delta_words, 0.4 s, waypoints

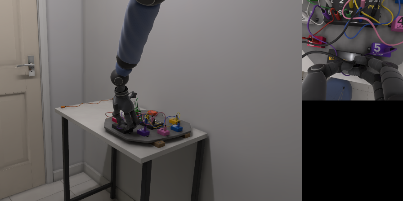R -91 463 1177, 10 95 29, 74 12 -66, 0, tips 0 -10 156, 15 13 159, -15 -1 154. Base. Camera 1335, 2 27 96, 100 -6 0

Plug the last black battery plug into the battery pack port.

R up 2 tipaway 1 tipright 1 open 1t500523485i500476488m500490494 B500500500
